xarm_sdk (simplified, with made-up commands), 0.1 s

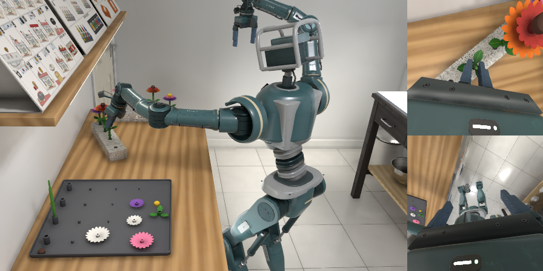R 395 -132 485, 0 0 -100, 0 -100 0, 110. L 650 465 123, 39 20 -90, 44 -90 0, 14. Base. Camera -841 1236 899, 66 -61 -45, -66 -75 4
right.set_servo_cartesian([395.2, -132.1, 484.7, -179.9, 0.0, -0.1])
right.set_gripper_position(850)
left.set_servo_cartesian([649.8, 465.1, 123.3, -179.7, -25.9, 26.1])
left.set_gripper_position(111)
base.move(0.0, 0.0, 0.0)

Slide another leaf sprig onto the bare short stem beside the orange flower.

right.set_servo_cartesian([395.2, -132.4, 484.5, -179.9, 0.0, -0.1])
left.set_servo_cartesian([649.8, 465.1, 104.9, -179.7, -25.9, 26.1])
left.set_gripper_position(0)
base.move(0.1, 0.0, 0.0)
